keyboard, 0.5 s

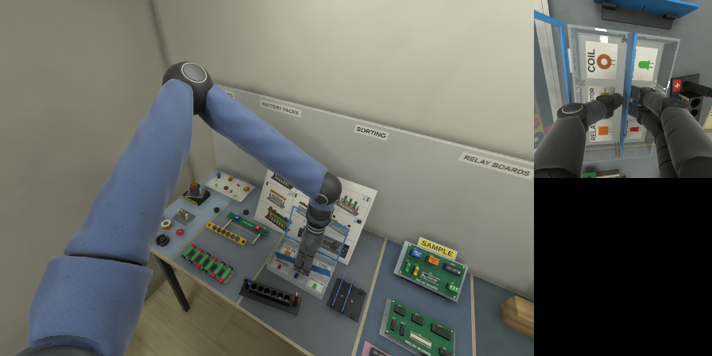R 145 808 468, -8 99 -13, -49 -15 -86, 2, tips 0 -11 175, 15 13 178, -15 13 178. Base. Camera 845, 1 65 76, 100 -1 0

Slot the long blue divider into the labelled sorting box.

> d12 r41 s7 i3 e10 l3 x1
